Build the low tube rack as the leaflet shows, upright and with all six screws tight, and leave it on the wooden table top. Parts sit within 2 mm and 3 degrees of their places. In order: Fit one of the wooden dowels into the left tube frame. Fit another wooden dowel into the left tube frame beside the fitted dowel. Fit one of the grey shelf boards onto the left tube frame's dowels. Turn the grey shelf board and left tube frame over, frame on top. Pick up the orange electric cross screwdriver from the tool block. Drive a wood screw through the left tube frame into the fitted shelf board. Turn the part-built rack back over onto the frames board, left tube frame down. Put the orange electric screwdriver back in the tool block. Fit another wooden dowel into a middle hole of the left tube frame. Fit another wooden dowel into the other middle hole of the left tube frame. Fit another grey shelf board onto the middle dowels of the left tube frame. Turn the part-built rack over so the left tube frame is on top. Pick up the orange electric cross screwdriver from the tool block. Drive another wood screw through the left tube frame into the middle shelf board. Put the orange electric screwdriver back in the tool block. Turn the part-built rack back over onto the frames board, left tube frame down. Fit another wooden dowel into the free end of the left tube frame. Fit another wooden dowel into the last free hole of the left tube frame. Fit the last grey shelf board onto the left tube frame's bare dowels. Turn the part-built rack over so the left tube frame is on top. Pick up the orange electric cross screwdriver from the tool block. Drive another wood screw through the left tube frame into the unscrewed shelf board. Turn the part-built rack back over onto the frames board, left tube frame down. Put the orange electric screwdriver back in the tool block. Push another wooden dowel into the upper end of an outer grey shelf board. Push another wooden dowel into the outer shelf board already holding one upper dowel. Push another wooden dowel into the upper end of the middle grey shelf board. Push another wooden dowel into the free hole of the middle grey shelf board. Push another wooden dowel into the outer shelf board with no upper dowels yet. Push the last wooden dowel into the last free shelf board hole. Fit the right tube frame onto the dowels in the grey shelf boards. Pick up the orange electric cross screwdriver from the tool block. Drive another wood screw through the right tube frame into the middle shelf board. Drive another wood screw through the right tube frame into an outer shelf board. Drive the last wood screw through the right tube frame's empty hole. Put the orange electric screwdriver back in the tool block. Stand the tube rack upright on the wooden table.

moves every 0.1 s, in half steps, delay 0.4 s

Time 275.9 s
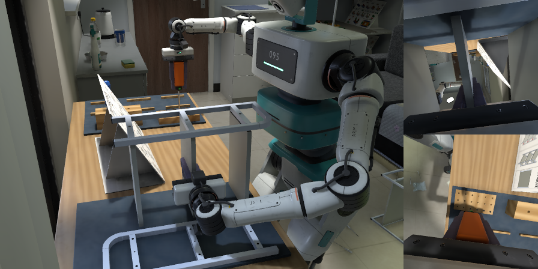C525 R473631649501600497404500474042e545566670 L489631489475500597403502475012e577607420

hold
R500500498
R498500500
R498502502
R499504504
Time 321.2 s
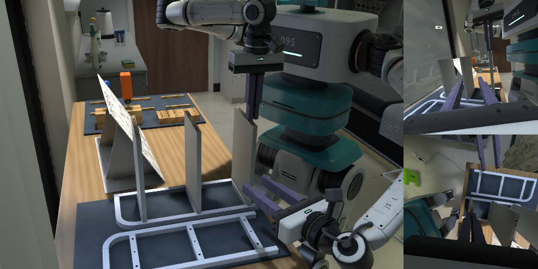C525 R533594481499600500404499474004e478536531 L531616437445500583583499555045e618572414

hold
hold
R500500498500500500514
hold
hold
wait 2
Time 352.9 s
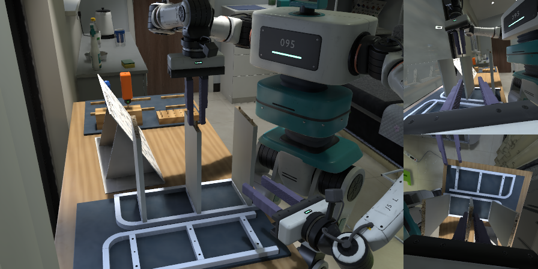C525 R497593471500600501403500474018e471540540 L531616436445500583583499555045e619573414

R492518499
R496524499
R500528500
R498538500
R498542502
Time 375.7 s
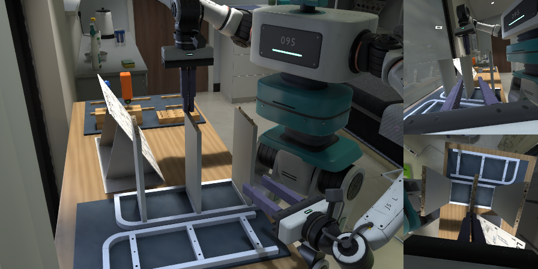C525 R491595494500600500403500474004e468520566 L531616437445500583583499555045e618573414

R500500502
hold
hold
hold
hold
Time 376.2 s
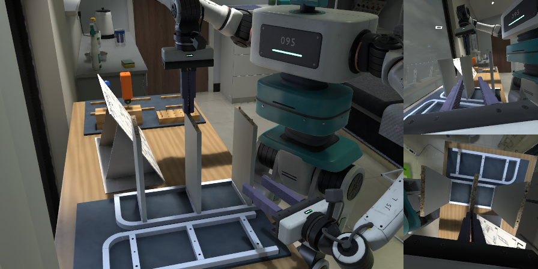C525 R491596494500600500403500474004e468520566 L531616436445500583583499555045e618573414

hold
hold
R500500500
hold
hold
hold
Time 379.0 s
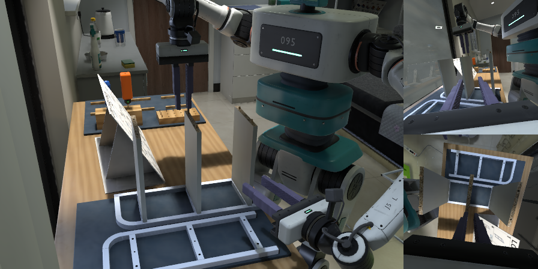C525 R487592493500600499403500474018e468520566 L531616437445500583583499555045e618572414

R500522502
R500502502
R499480504502500498500
R499464516502500490500
R496464534502502480500e493502539
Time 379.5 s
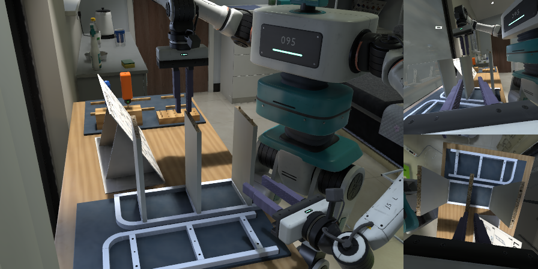C525 R487595493500600499403500474018e467521566 L531616437445500583583499555045e618573415

R489488559504502468500e482524564
R485512583505502460500e475550581
R480530598505502462500e481554592
R479538604503502472500e490554596
R477544603505500485500e500548596
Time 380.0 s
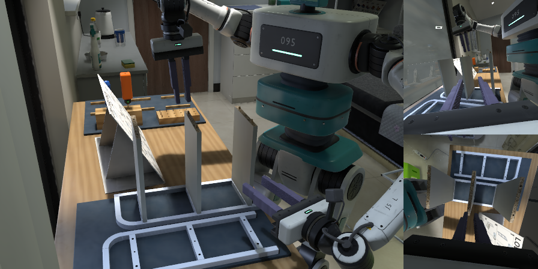C525 R487589499512599501404512475018e467521570 L531616436445500583583499555045e618573414

R474552605
R473556603505500505500
R473558603506500511500
R475558603505500515500
R477558603507500518500
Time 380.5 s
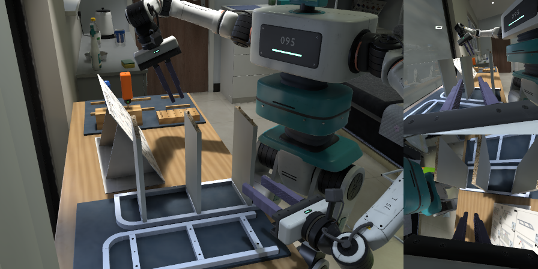C525 R481598526537593504410537477018e463535595 L531616436445500583583499555045e618572414

R478558606509500518500
R478556606509500516500
R480552606509500516500
R480548608508500514500
R478546608506500513500e582552562
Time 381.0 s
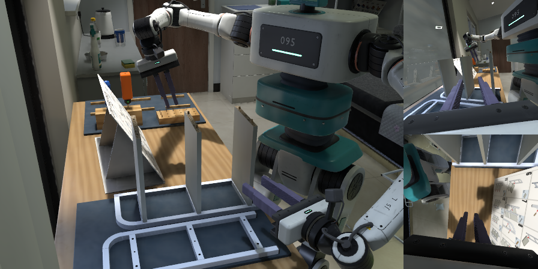C525 R474615555525596508406526478018e471548621 L531616436445500583583499555045e618573414

R478546608506500511500e585540557
R478544608504500509500
R475540609500500508500
R471538609496498509500
R468538606492496509500e587520526
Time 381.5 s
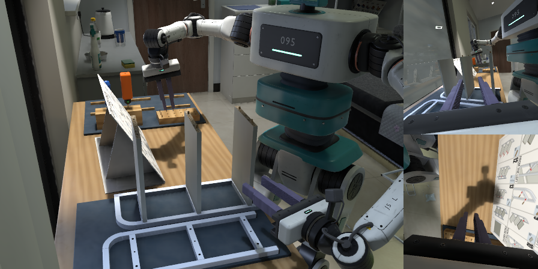C525 R468629585513598513403515480018e491563641 L531616436445500583583499555045e618572414

R467536600488494508500e574522516
R467532591486494510500e561518509
R472524572486494508500e544510506
R479516547491496506500e526508503
R488508522495498503500e510508500
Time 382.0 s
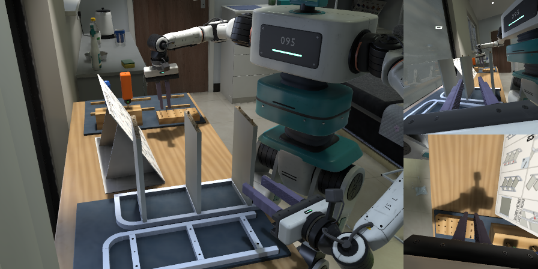C525 R461640614505599509403507478018e516569652 L531616436445500583583499555045e618573414

R495502507e506502501
hold
hold
hold
hold
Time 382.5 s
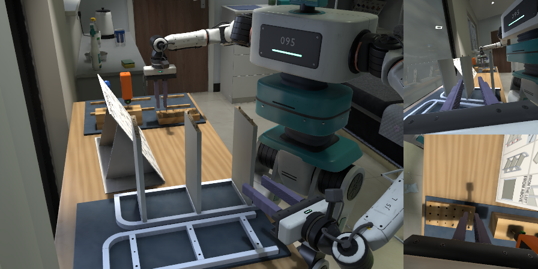C525 R455645629501600500403500474018e526573653 L531616436445500583583499555045e618573414

hold
hold
R500500500500500500500
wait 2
R500510500
R500520500
R500528500
R500532500
R500530500e500510498
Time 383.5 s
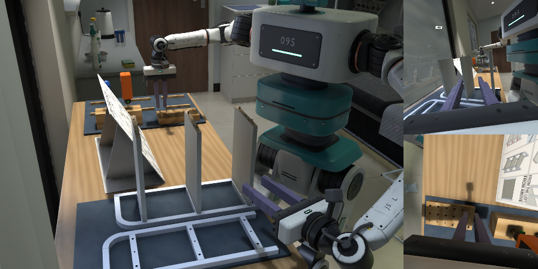C525 R455645629500600500403500474018e526572653 L531616436445500583583499555045e618573414

R500524500e504510499
R500518500e500508498
R500512500e502502500
R500506500
hold
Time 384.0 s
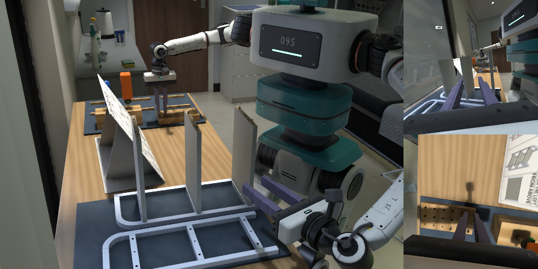C525 R455652629500600500403500474018e525573653 L531616436445500583583499555045e618573414

hold
R500500500500500500482
hold
hold
hold
hold
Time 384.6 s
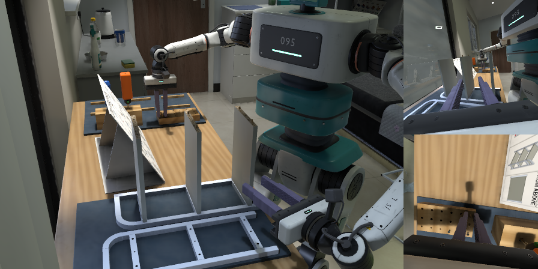C525 R455655629500600500403500474018e525574653 L531616436445500583583499555045e618573414

R500494500
R500486500
R500476500
R500466498
R501460492e504498501
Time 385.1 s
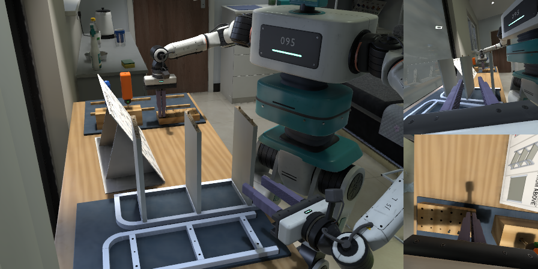C525 R455655629500600500403500474004e525574653 L531616436445500583583499555045e618573414

R501458482
R504458458
R507458432500500500500
R509456410e466496496
R509454396e451498491
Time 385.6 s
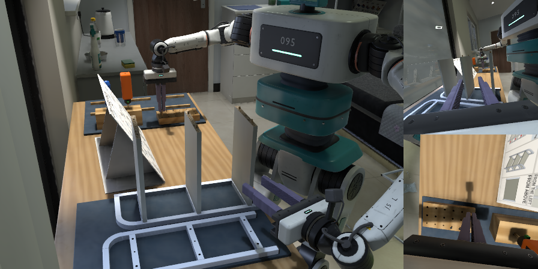C525 R455647628500600500403500474004e526573653 L531616436445500583583499555045e618573414

R510450394e439494487
R510450394e430486483
R510448394e423480477
R509446396e416476468
R509444396
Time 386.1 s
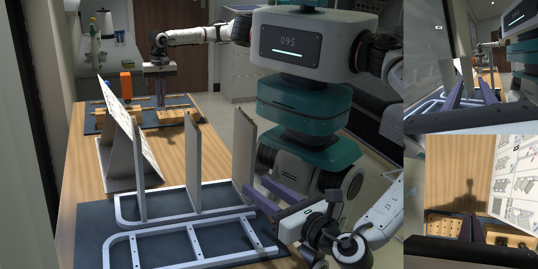C525 R457635608499600501403499474004e518571652 L531616436445500583583499555045e618573414

R509444396498502500500
R511444396
R513442399498500500500
R513442399
R511444396
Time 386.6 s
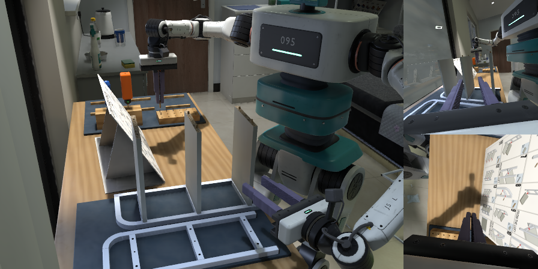C525 R460620579500600501403500474004e496564644 L531616436445500583583499555045e618572414

R513444397
R513444397500500500500e452438408
R515446397e463438404
R516448395e472444399
R514452393e481450397
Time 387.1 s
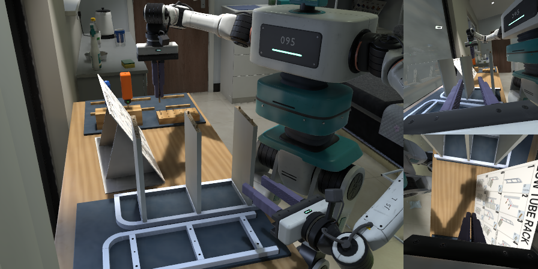C525 R464604551500600501403500475004e473549624 L531616436445500583583499555045e618572414

R512456392e491454395
R510462390e500460394
R507468387
R501478386
R493488385
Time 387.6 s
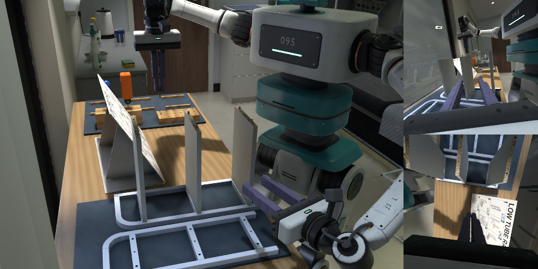C525 R468589522500600501403500475004e464533595 L531616436445500583583499555045e618572414

R485498383
R477508386
R469518394
R466524408
R470520433498498502500
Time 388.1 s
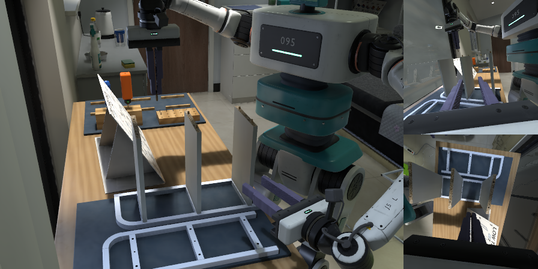C525 R469582490500600502403501475004e466525563 L531616436445500583583499555045e618573414

R478514457
R485508481
R493504497498500502500
hold
hold
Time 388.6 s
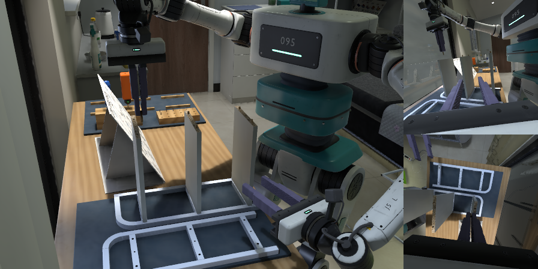C525 R463585464501600501403501474004e476530536 L531617436445500583583499555045e618573414

hold
hold
hold
hold
hold
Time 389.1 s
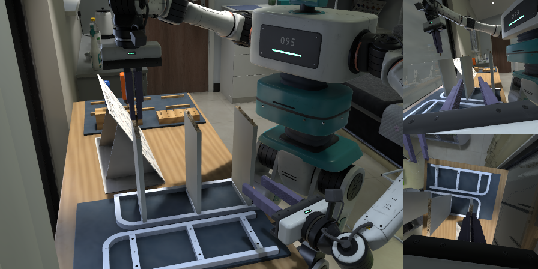C525 R461586461500600500403500474004e477531533 L531616436445500583583499555045e618573414

R500506500
R500512500
R500520500
R500524500
R500522500
R500518500
R498512500
R500508500
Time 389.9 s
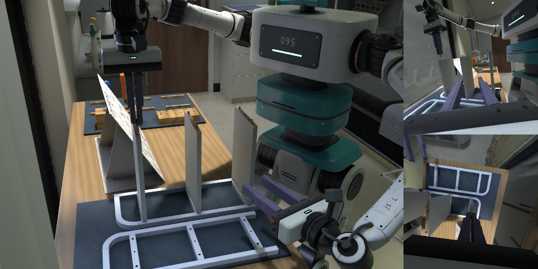C525 R461590461500600500403500474004e477532534 L531616436445500583583499555045e618573414

R500506500
hold
hold
hold
hold
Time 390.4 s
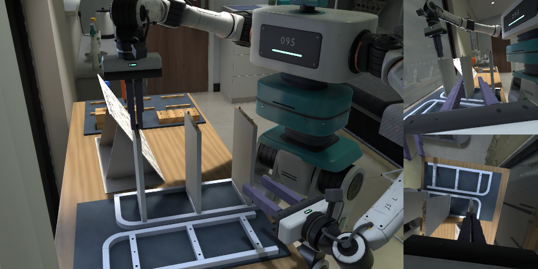C525 R461593461500600500403500474004e476534534 L531616436445500583583499555045e618573414

R500506498
R500512498
R500516498
R500518498
R500518498
